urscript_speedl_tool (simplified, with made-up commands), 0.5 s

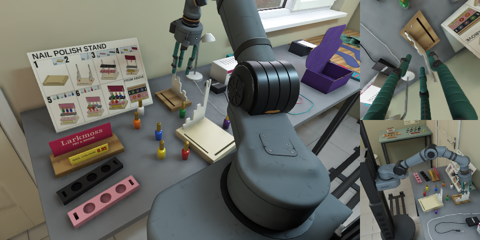R 36 434 866, -10 99 14, -81 0 -58, 50. Base. Camera 582, 5 64 77, 100 -8 0

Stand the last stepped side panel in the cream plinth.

speedl(in_tool([0.013, 0.005, 0.073, 0.00, 0.00, 0.02]), a=5)
rq_move(191)
set_base([0.000, 0.000, 0.000])
